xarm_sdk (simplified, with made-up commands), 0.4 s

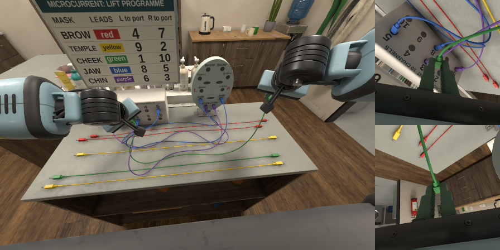R 519 -337 224, 54 -36 -76, 55 83 0, 11. L 538 174 139, 63 5 -77, -48 81 -34, 11. Base. Camera 164 -8 485, 68 -7 -73, -10 -100 0
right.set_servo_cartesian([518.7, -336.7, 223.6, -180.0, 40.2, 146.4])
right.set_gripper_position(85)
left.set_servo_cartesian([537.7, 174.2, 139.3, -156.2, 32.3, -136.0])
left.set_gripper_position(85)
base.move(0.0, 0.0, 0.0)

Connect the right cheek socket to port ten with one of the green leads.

right.set_servo_cartesian([555.0, -271.2, 229.0, -179.8, 40.2, 162.3])
right.set_gripper_position(0)
left.set_servo_cartesian([581.1, 136.3, 126.9, -148.5, 33.2, -148.6])
left.set_gripper_position(0)
base.move(-0.1, 0.0, 0.0)
